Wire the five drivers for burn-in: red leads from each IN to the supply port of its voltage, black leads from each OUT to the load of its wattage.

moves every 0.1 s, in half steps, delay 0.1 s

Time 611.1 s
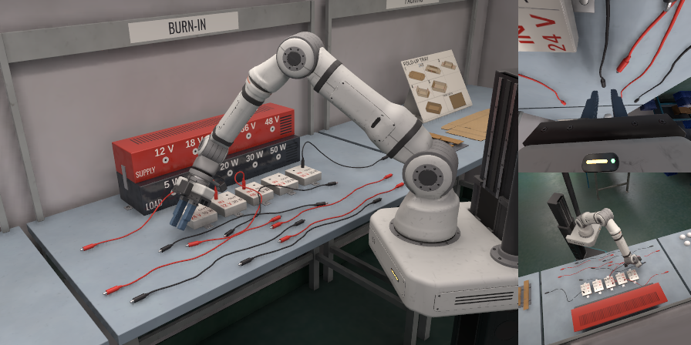C522 R438659547456577453573500432023e523547548

R491510492
R481520482
R475524480500498500500
R477524481
R481524482
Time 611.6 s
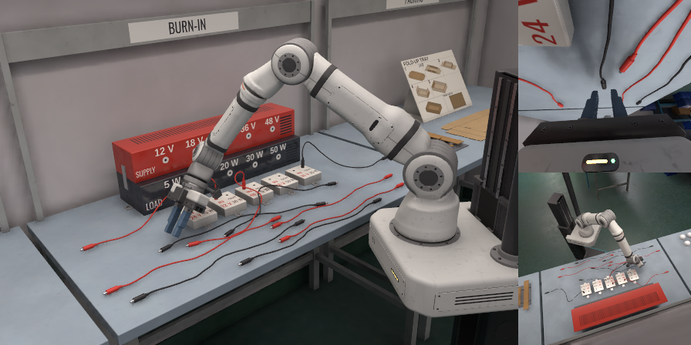C522 R434664543457577453574500433023e519550547

R482524481
R487524485
R494524492
R497518497
R499512499
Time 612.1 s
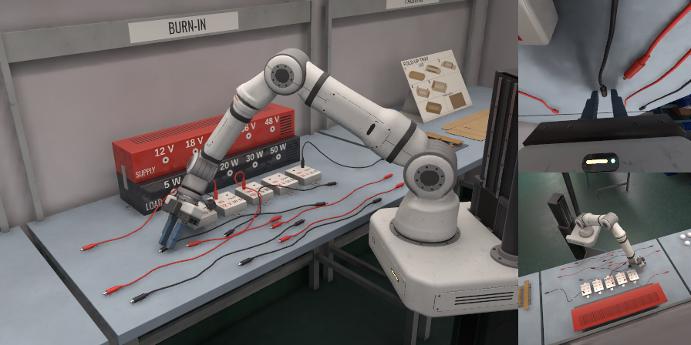C522 R431670540457577453574500433023e515556546

hold
hold
hold
R501504499500500500477
hold
hold
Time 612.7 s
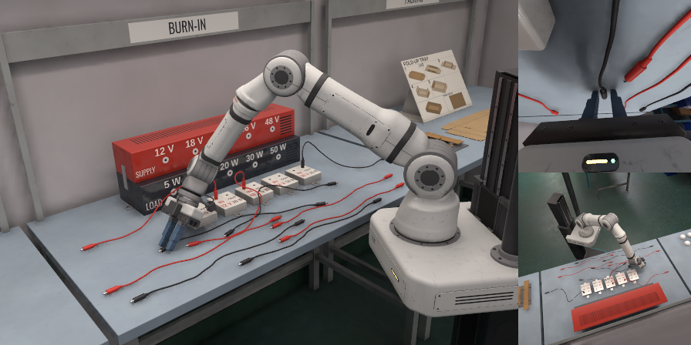C522 R431671539457576452574500433016e514557546

R497504503
hold
hold
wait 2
R500496503
R500486506503500500500
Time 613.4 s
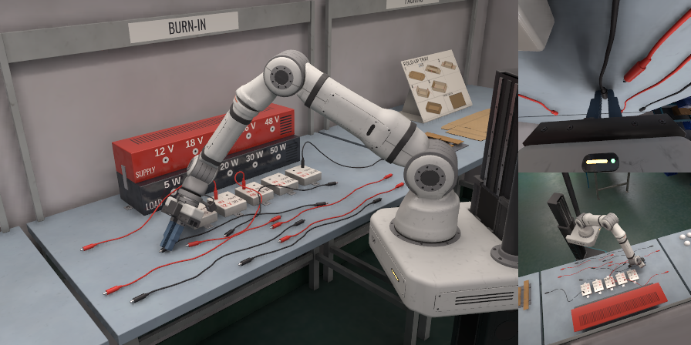C522 R431671540457576452574500433011e514557546

R503454508509496505500
R509422514520490513500
R515400525539482520500
R520394535553478525500
R527404547559476525500
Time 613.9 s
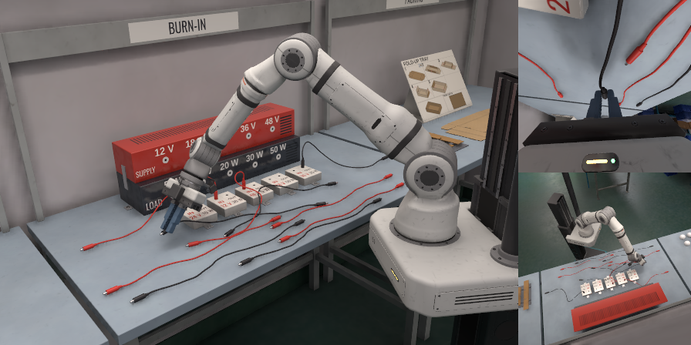C522 R433656543453579462578518440011e523544543

R535422560562476522500
R540448575564476516500
R546468586567476510500
R550482590568476503500
R552490591568478497500
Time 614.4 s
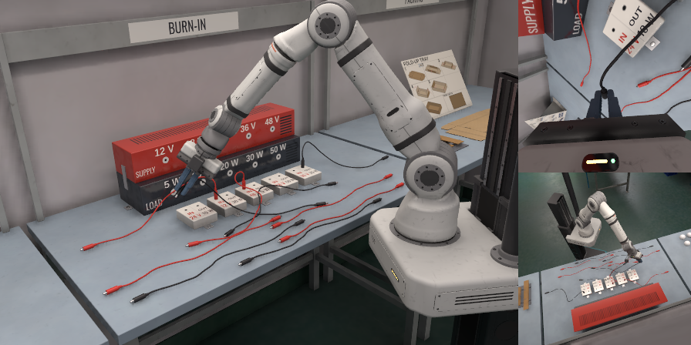C522 R442638561442582498581556483011e541527538

R552498591568478495500
R552502594568478492500
R556504598567478486500
R561508602567480480500
R564518608564482475500
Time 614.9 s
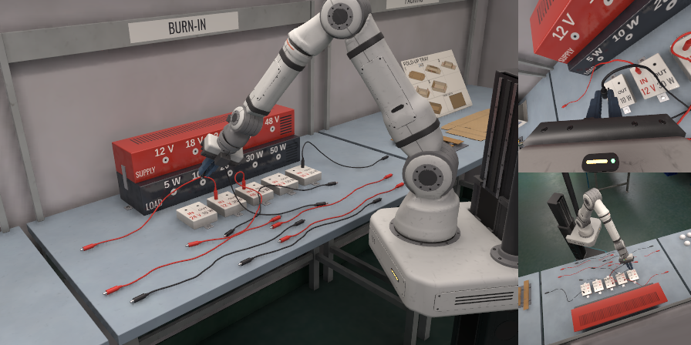C522 R456636586443574535582545536011e547523539

R559532604558484472500
R541562573544484473500
R521588536530486476500
R508580512516492485500
R502552504505498494500
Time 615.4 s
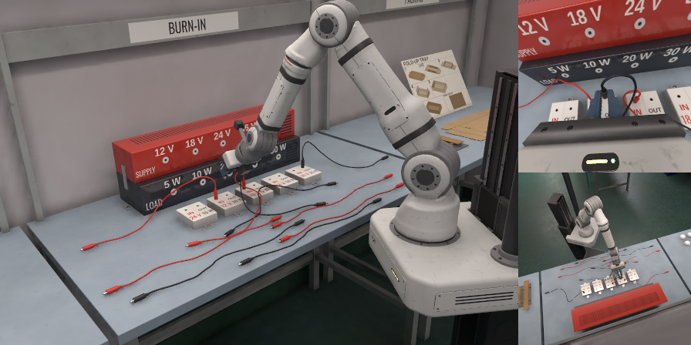C522 R469648607451564559578503562011e540531548

R501526501
hold
R500504500
hold
R500502500
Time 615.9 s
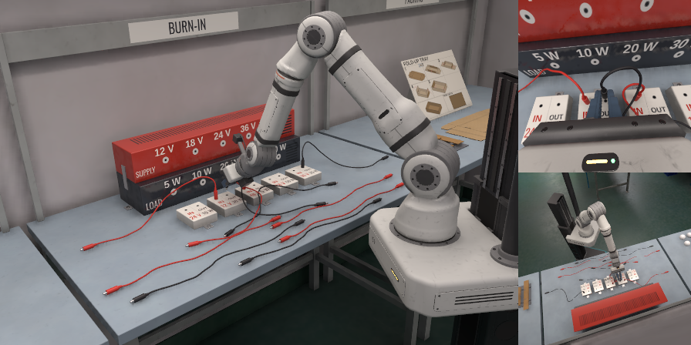C522 R469656608452564560578499563011e535536551

hold
hold
hold
R503508497
R504514496
R503516497
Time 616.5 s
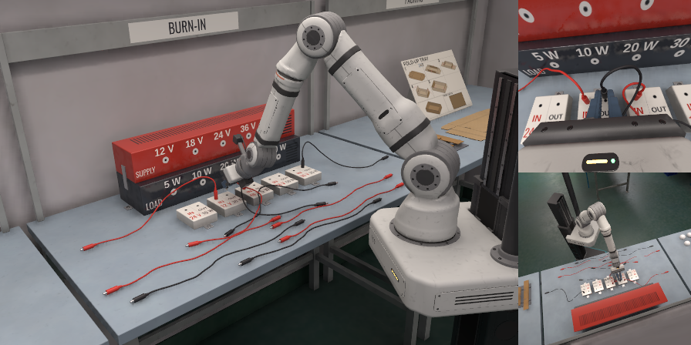C522 R469656607452564560578499563011e535536551

R501512499
R500510500
R500510500
R500514500
R500516500
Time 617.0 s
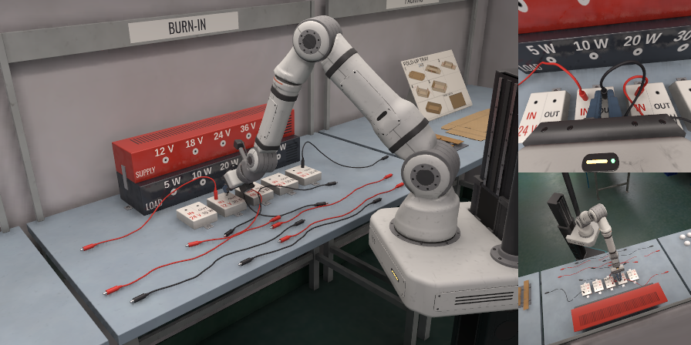C522 R470660607452564560578499563011e533538552

R501522499
R501522499
R501522499
hold
R503512497
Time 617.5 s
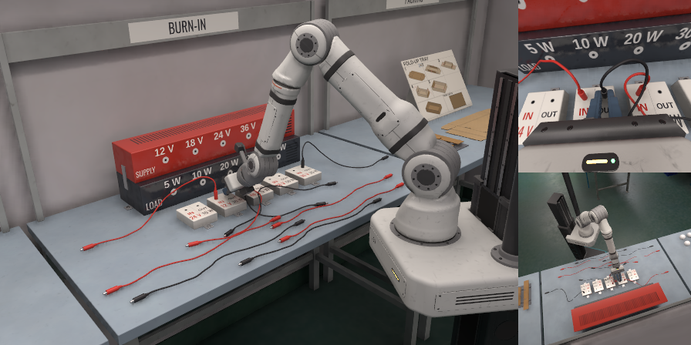C522 R469662607451563561578500563011e531541553

R503506497
R503500497
R503496497
hold
hold
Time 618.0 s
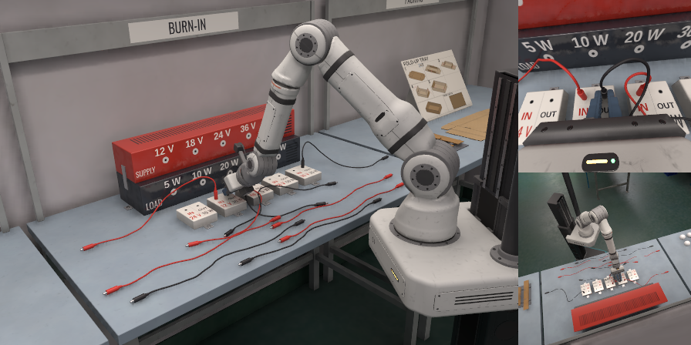C522 R469662607452564560578499563011e531540553

R503500497
R503504497500500500512
hold
R503502497
hold
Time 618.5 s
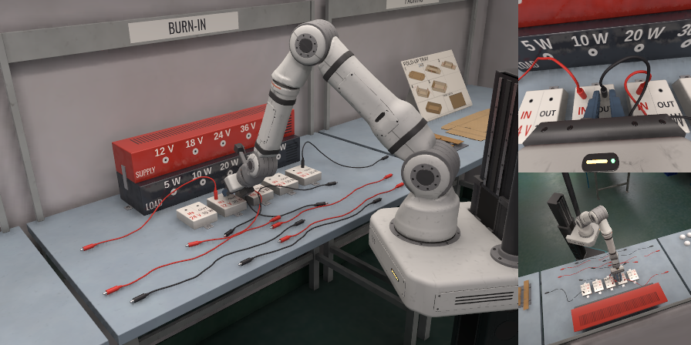C522 R469663607452564560578499563021e531540553

hold
hold
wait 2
R504494496
R512484487
R530462468499498499500
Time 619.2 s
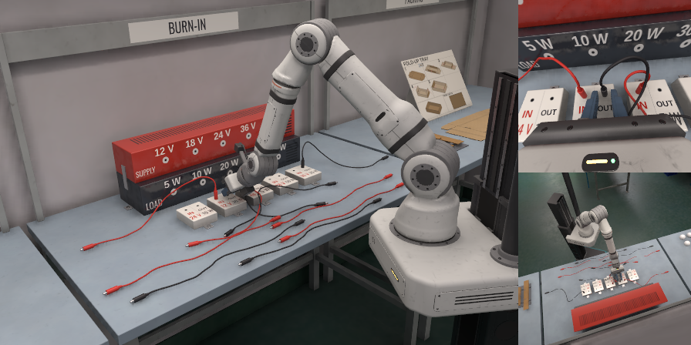C522 R470662606452564560578499563023e531540552

R546438453498494496500
R559416462495484490500
R572410485491474483500
R587424521491470475500
R595446547492470468500
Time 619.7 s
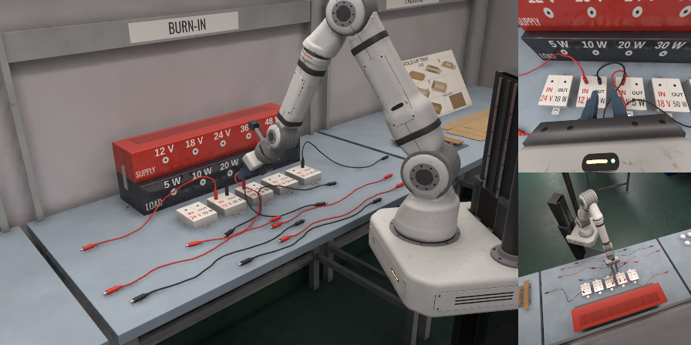C522 R485643599450571550568496574023e551523544

R590470553493474463500
R581486548494478462500
R577496547494476459500
R585500552494474454500
R593502556495474446500
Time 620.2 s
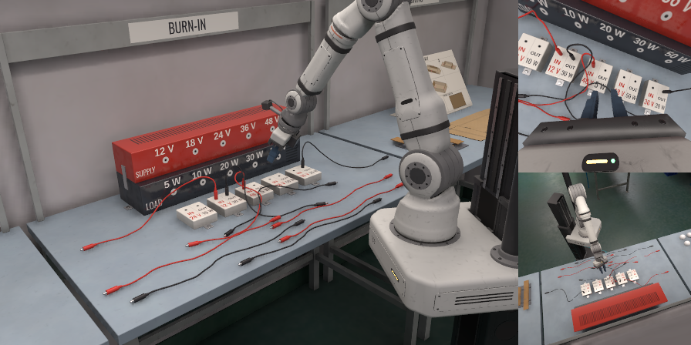C522 R508636611468588534543482588023e569516544

R591504555494474442500
R587506553492474441500
R584508551491476440500
R581514548491478440500
R577528544489480438500
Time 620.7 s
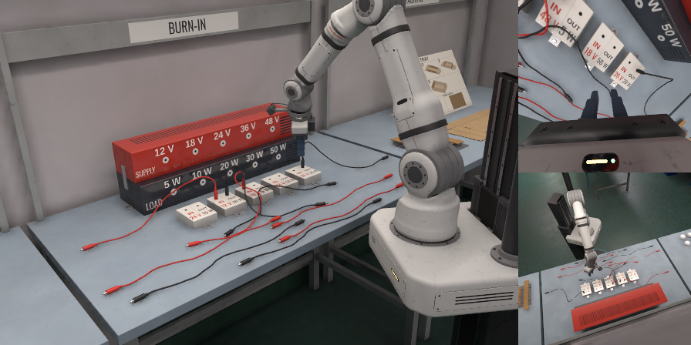C522 R532638625511597523508476597023e568519553

R567546537486480438500
R551564528484480441500
R538574518482480445500
R523570510484484455500
R514554505490488469500
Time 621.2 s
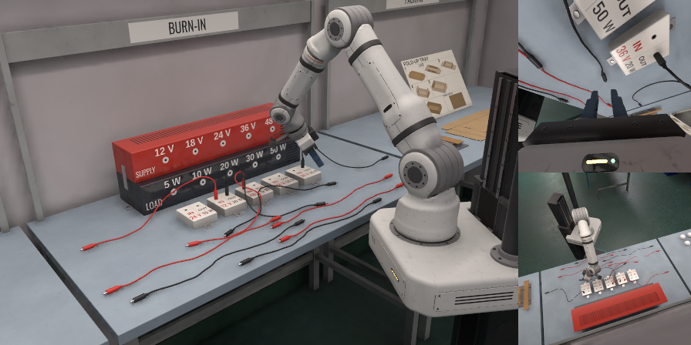C522 R546653632555582516480494598023e554534571

R507532501495494485500
R504514501
R503506500
R501504499
R500502500
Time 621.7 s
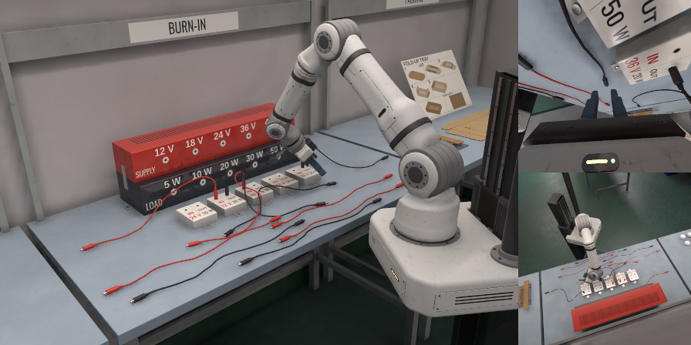C522 R547659633562577515476500597023e548543576

hold
hold
R503502500500498500500
R517516505500492500500
R530528512500486500500
R537536513500486500500
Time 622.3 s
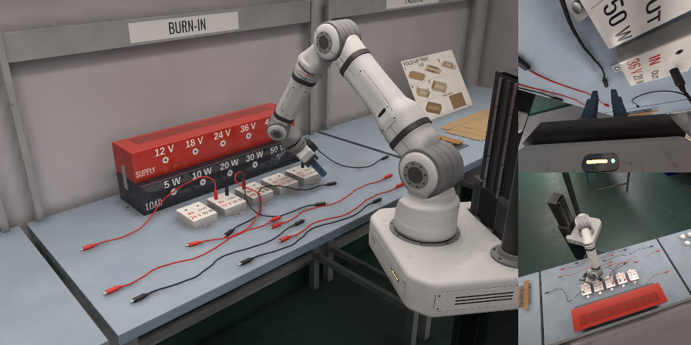C522 R549661633562577517473500596023e548543577

R534536513500490500500
R524532509500494500500
R513526504
R506518500
R501512501
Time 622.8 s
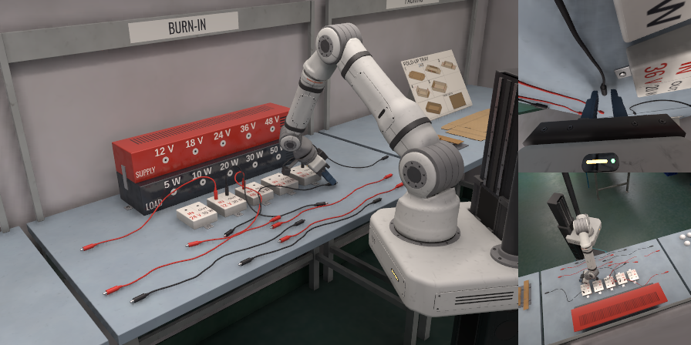C522 R556670636560577522466500594023e550546581

R500506500
R500504500
hold
R500504500500500500477
hold
hold
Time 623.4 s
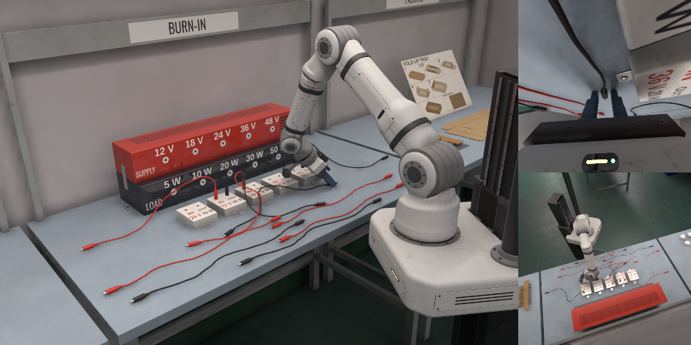C522 R557671636561576522466500594023e549548582

hold
hold
R499504504501500501500
hold
hold
R499498504
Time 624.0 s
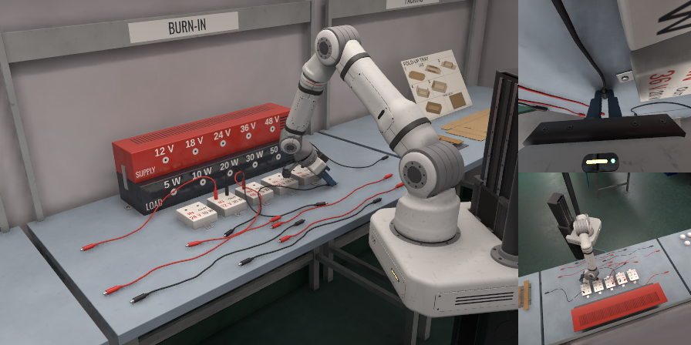C522 R557671636561576522466501594011e549548582

R497490503
R493466502505504507500
R489444500508508515500
R483436501514514532500
R477436504520520546500
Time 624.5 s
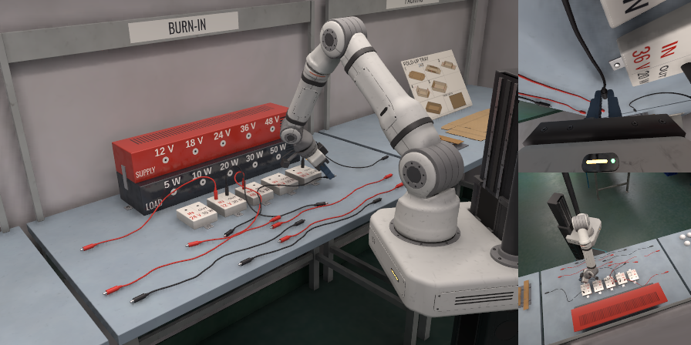C522 R555663636555580523470493595011e552542578

R473438502522524553500
R469444504522526556500
R463452504522526556500
R459456506520524554500
R456460506518524555500
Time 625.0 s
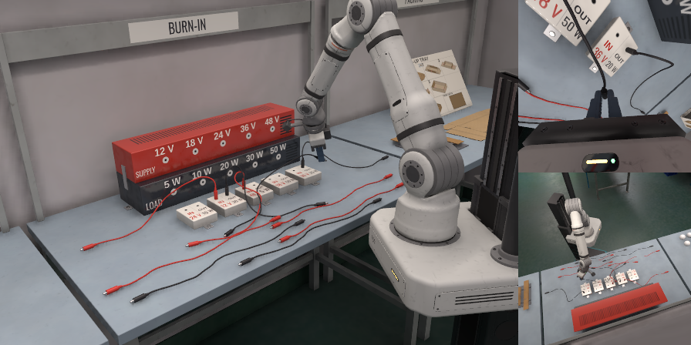C522 R546648637517593534504465594011e566525565

R452462507516526556500
R447466508515526557500
R442472506513526556500
R437480507512526558500
R430488508509524560500
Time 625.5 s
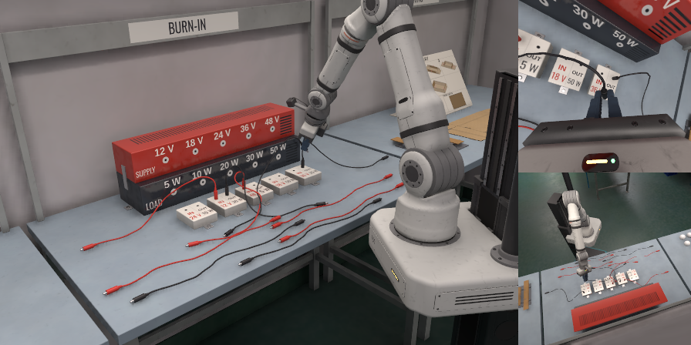C522 R531638639479585548546465582011e573519557

R421508509507526561500
R418530509502526559500
R439560507498524547500
R465580503494520536500
R483570501495512520500
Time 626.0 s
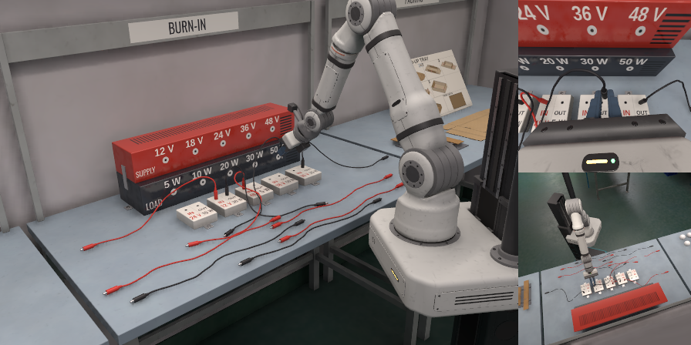C522 R513646642454566559575494566011e566525565

R494550500
R500526497500500500500
R501512499
hold
R500502500
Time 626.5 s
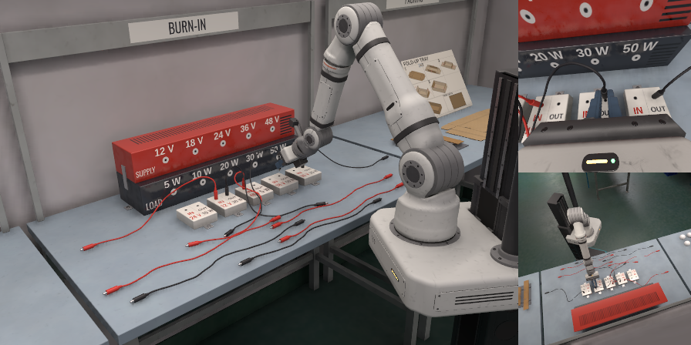C522 R512656642452564560578500563011e560533573

hold
hold
R500500500
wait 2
R499508501
R499514501
R499514501
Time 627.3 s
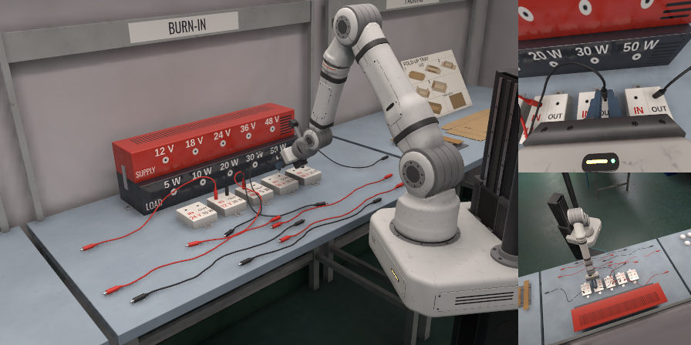C522 R512657642452564560578500563011e560534574

R500512500
R500512500
R500512500
R500512500
R501516499
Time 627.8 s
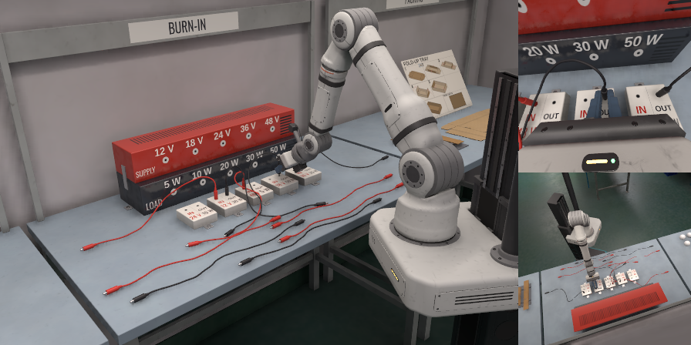C522 R511660642452564560578500563010e558536576

R501520499
R501522499
R501522499
hold
R501510499
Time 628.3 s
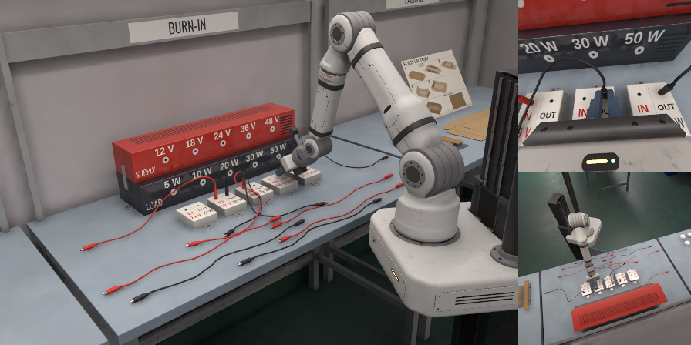C522 R512662642451563561578500563010e557539578

R501504499
R501500499
R500494500
hold
hold
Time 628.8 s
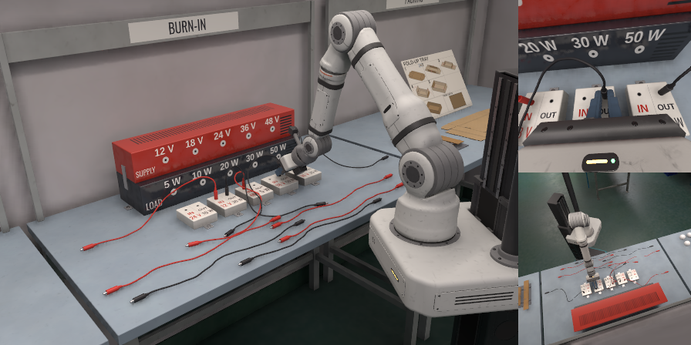C522 R512662642452565559578500563010e557538578

R500500500
R500504500501500501513
hold
R500502500
hold
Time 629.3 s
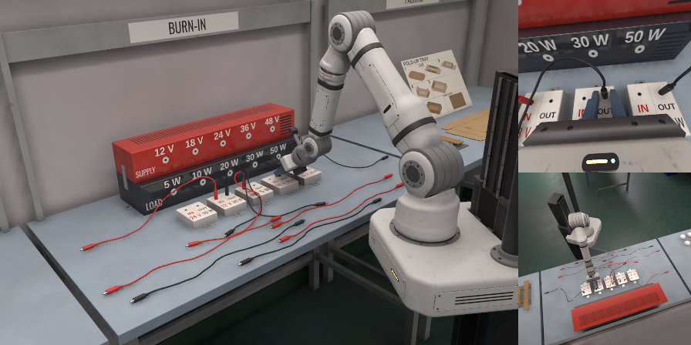C522 R511663642452564560578500563023e557538578

R501498499
hold
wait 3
R505494494
R512482484
R525458461499502501500
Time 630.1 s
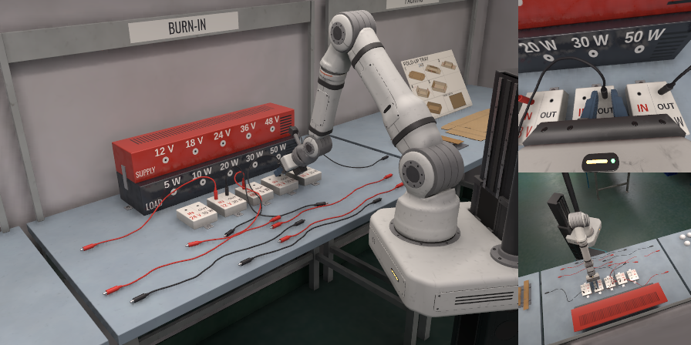C522 R512662642452564560578500563023e558538577

R531434434496506504500
R509420413490510507500
R478420403486510512500
R447434399482510516500
R427452397477510519500
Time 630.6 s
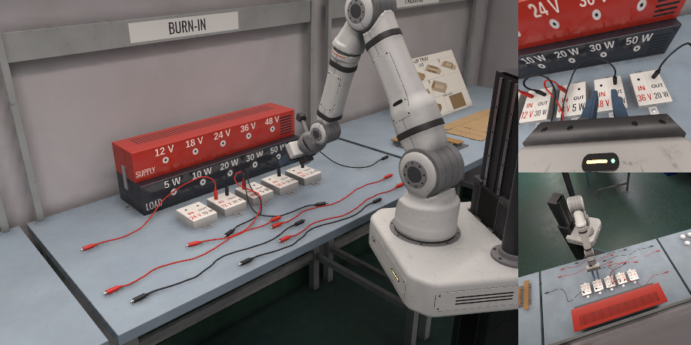C522 R514645623452565559581508558023e565522558

R412472394471510517500
R410486392467510515500
R409498389461514516500
R409504389457516514500
R409508389455518513500
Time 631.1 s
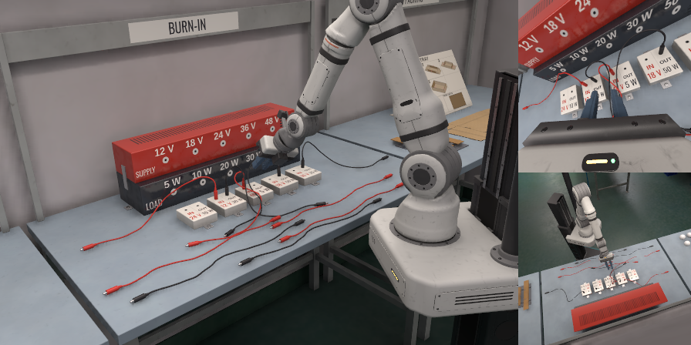C522 R493638595447571546584535542023e563516539

R409510389451522512500
R409510389449524510500
R409508389448526509500
R409508389447528508500
R412506389448528506500
